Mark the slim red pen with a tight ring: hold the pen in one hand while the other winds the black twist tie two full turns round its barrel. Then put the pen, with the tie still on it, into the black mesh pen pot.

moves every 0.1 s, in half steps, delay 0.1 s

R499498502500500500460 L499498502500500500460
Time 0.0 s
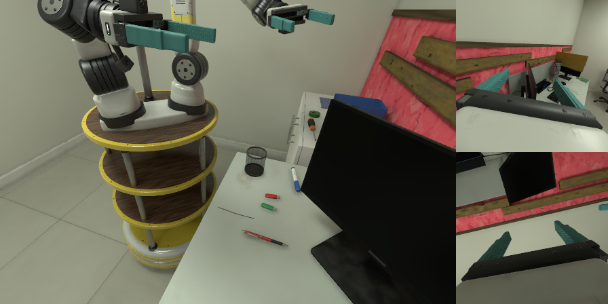C535 R490513353596507471529500596110e382457430 L556507413534507406407516467110e459456487

R502506501500500500460 L501504498508500488460
R505516498501500503460 L504514495519500469460
R514530493502500505460 L512528488534502447460
R522544490503502508460 L520542481547502427460
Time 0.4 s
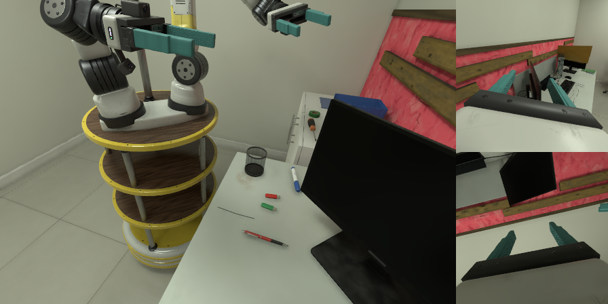C535 R491515352595509471529500596074e383457429 L557510412535511407411534470071e459456487

R529556489504502511460 L523552473559506417460
R531562490504500511500 L521558474565510418468
R532568488503502512500 L518560475568516421500
R532570488503502512500 L515562476569522424500
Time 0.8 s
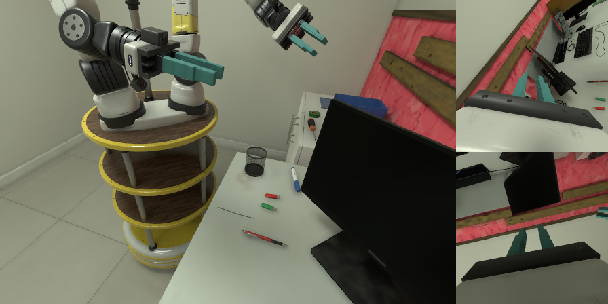C535 R498529349594517471530500596030e389458420 L562522406542528414450586504024e462456486

R530574492505502513500 L510564478570528427500
R529574494505502513500 L504564478571532429500
R529574496505502513500 L499564479571538434500
R525576498503502512500 L493566481571544438500
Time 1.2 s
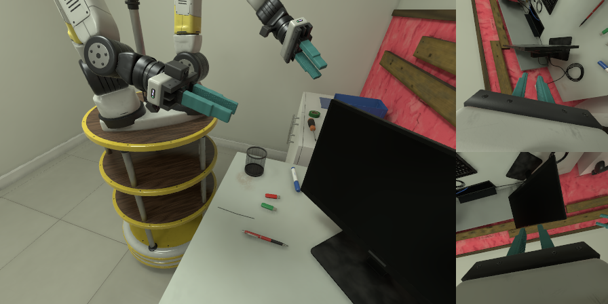C535 R505545347592527470531500595030e398461408 L564537400545548425507582557024e467456484

R524578500503502512500 L487566485571550443500
R522578501505502513500 L483566485570556445500
R519568502506502511500 L482558487561554454500
R514554502503502508500 L481546493548544467500
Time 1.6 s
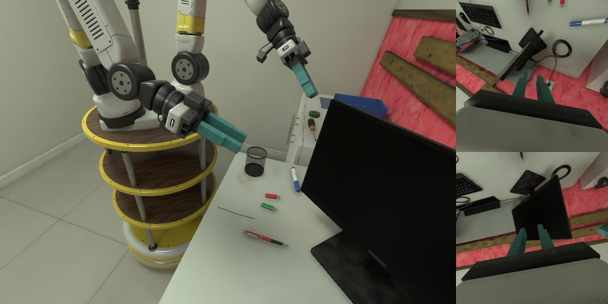C535 R511563347588537471532499595030e409465399 L562552396542566438562529573024e474456481

R512546503503502508500 L482540496541540473500
R510544502503502508500 L481540498540540477500
R510544502503500508500 L480536500536540479500
R508542502503500508500 L479534501533540480500
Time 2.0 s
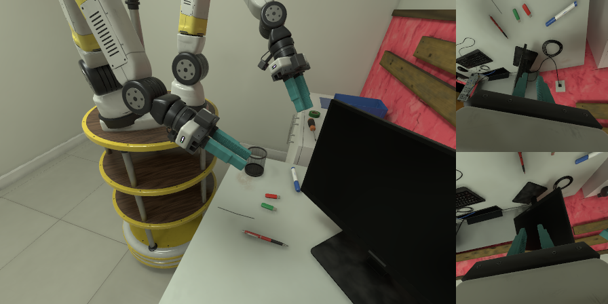C535 R514574347585543471533499594030e416469394 L558561394539576448585493553024e478456478

R508540502501502507500 L478534501534540483500
R512548503503502508500 L473538501537548482500
R516562503504502511500 L465546504547564480500
R517572501503502512500 L456552504552578478500e560514495
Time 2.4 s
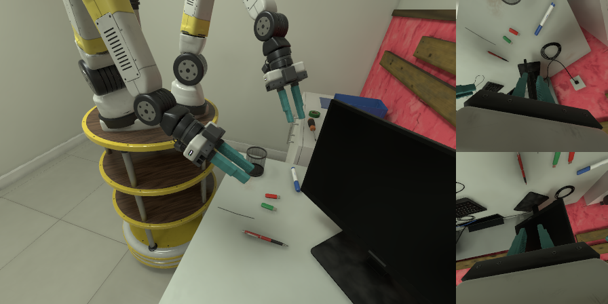C535 R517585347582549471534499594030e423474390 L553570394533584458594470514024e484457475

R520574500505502513500 L453554507553584481500
R521576499505502513500 L450552508551588486500
R520578500505502513500 L443548504546594491500
R518576500505502513500 L440546510542596495500
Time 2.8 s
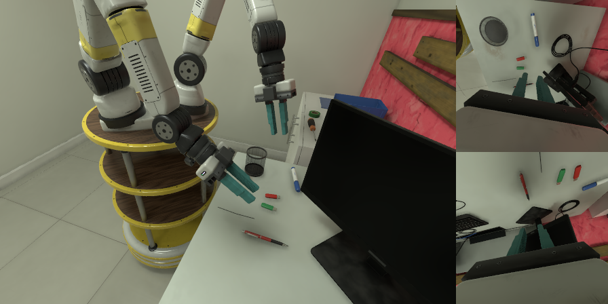C535 R522602347576558472535499594030e435482386 L542582394522594475574467441024e497461474

R518572500504502515500 L438544511539596501500e582540490
R518570500505502513500e556544498 L436540510535598505500e589546489
R518564500504502511500e556544504 L439536511529600509500e585550489
R512554499502502510500e549538509 L447528510524592511500
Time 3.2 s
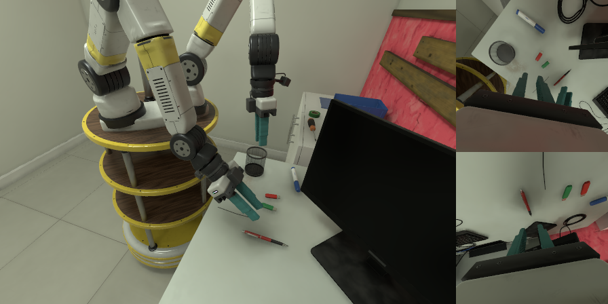C535 R526619346569567474536499593030e447492384 L529592396508599492510491401024e514469472

R506538501501500507500e537528511 L461520508515572509500
R504522502502500505500e525518507 L473512505508548506500
R500508500e512510503 L486504502503522504500
Re503504499
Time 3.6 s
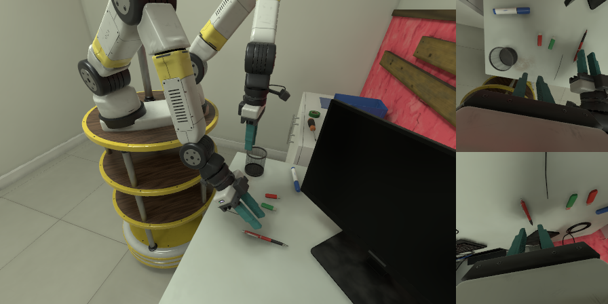C535 R529627346566571474536500593030e456498386 L522596397500600500463500407024e526477470

L497498501500500500500
hold
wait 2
R497496501 L496496503
hold
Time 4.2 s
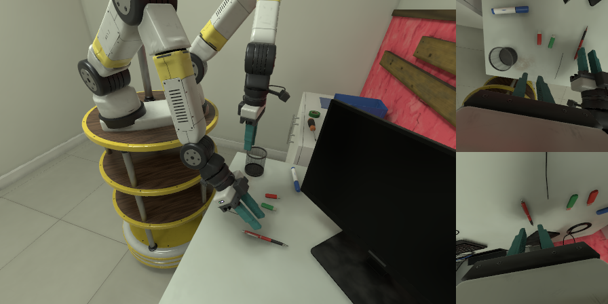C535 R528627346566571474537500593030e456498386 L522596398500600500462500407024e526478470

R496498503
hold
hold
R501506498
R504516497
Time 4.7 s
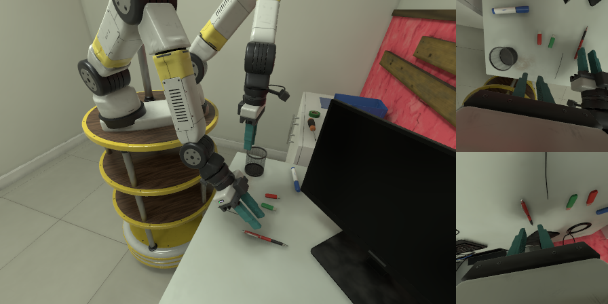C535 R528627346566571474537500593030e456498386 L522596398500600500462500407024e526477470

R510528493500498500500
R515540492
R513544491500498500500
R510538493
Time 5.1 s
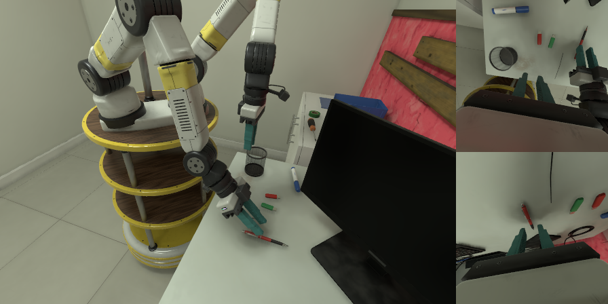C535 R531633345566571475536500593030e459504384 L522596398500600500462500407024e526477470

R505528498498498499500
R503520499
R498510499
R497504501
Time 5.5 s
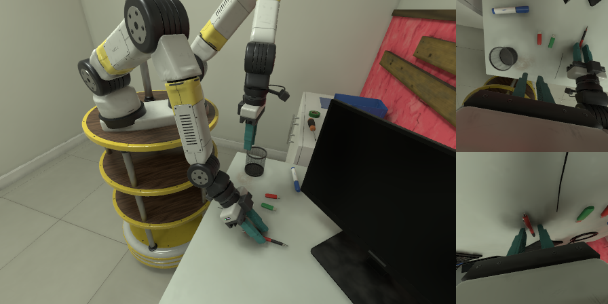C535 R533640344566571475534500594030e462510382 L522596398500600500462500407024e526477470

R497504501
hold
hold
R497502501500500500470
R497500501
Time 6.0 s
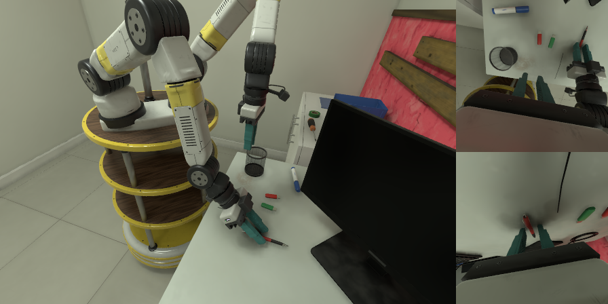C535 R533641344567570476534500594030e462511382 L522596398500600500462500407024e526477470

hold
hold
hold
hold
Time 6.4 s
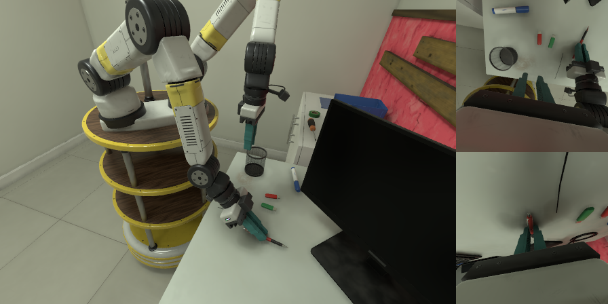C535 R533641344566571475534500594010e463511382 L522596398500600500462500407024e526477470

hold
R496488500
R496474500
R497452501
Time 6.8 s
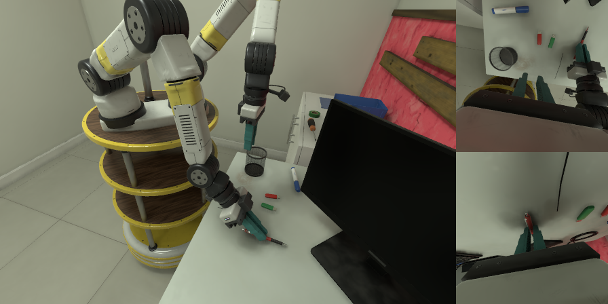C535 R533639343566571475534500594009e462510382 L522596398500600500462500407024e526477470

R499432502
R499422502
R497420501
R490422502499498502500e450446503
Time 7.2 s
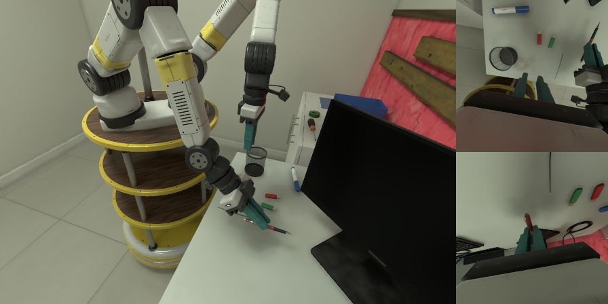C535 R533624343566570475534500594009e456500385 L522596398500600500462500407024e526477470

R476426504496496503500
R454430509495492502500
R433434511491488505500
R421436509489484506500 L496500500
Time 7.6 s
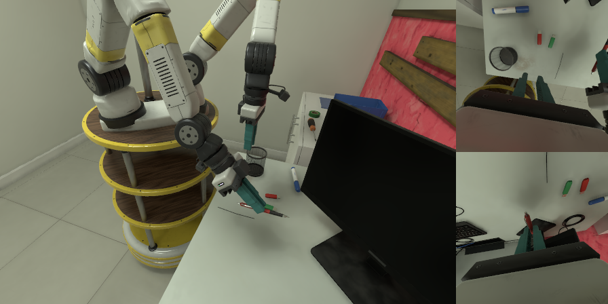C535 R525608345566571476530504595009e444486388 L522596398500600500462500407024e526477470

R418438506487484505500 L495502497
R419436499486484507500 L492506494
R421432494486482507500 L491510491
R423428490486482507500 L487514490
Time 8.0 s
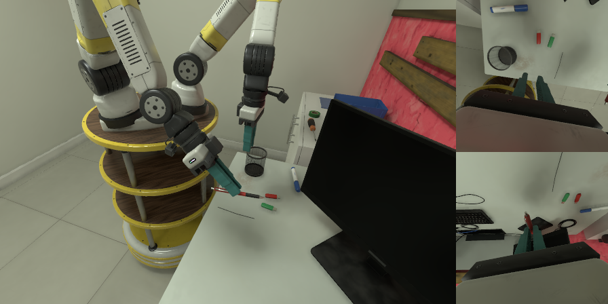C535 R508594345566571476518516597009e427474392 L521597397500600500462500407024e527478469

R424428489486482507500 L484518486
R425428487486484507500 L480522482
R426428483487484505500 L477528478
R426430488489484506500 L475530477
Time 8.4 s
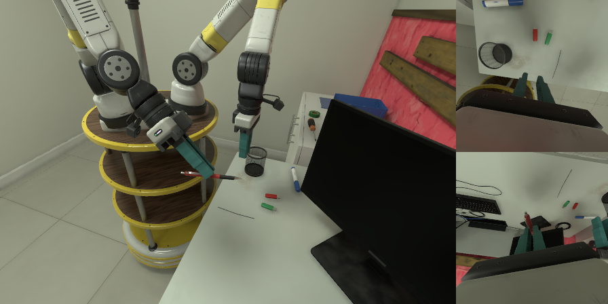C535 R491577342566572476505528596009e405465398 L517602393500600500462500407024e529481463

R421432494490486507500 L474532475
R417434499489486506500 L473534477
R414436504489486506500 L473534478
R414438508490486507500 L472534476
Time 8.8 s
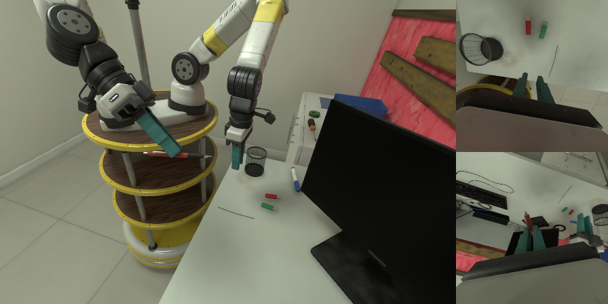C535 R474562341565572476493537593009e392459413 L512610387500600501462501407024e532486454

R413440510490486507500 L472534476
R412442514489486506500 L473534478
R410446522489486506500 L473534478
R409450528489484506500 L473534478
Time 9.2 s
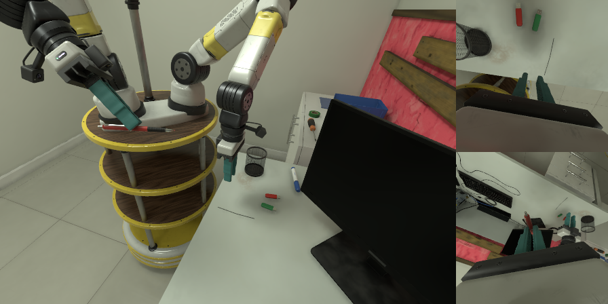C535 R455549343565573476482545588009e382457429 L506618382500600501462501407024e533491443

R410452531489484506500 L473532477e506534459
R411456535489484508500 L475530477e503534460
R410460542489484508500 L476530480
R413466545489484506500 L481524484
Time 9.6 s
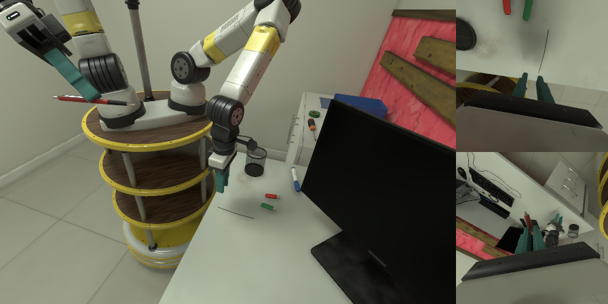C535 R435539351564573477470551580009e375458445 L500625376500600501462501407024e534498433

R417470545489484506500 L485516489
R437478537491488505500 L489512490
R459486523494492504500 L490510493
R479492512 L495506496
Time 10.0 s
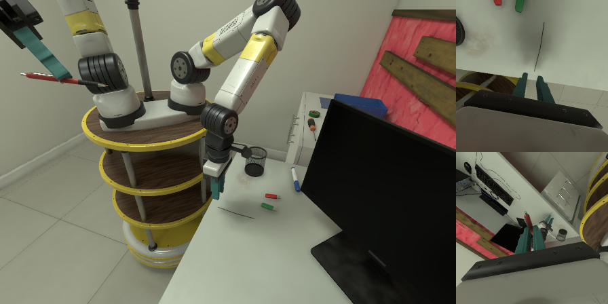C535 R419533359564574477461557573009e371460459 L497629374500600500462500407024e533502428

hold
hold
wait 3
R501500503 L501500503
hold
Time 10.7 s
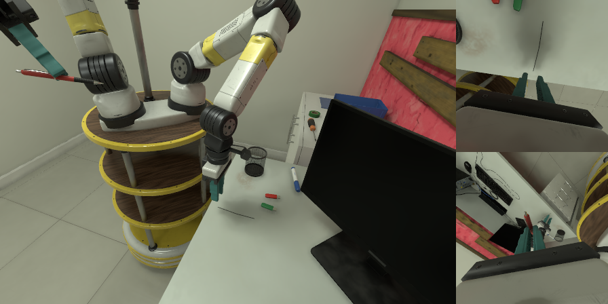C535 R418533360563574477460557572009e371461461 L497630373500600500462500407024e533502426

hold
R498500504
L499498502
hold
R499498502 L499508502
L499520502
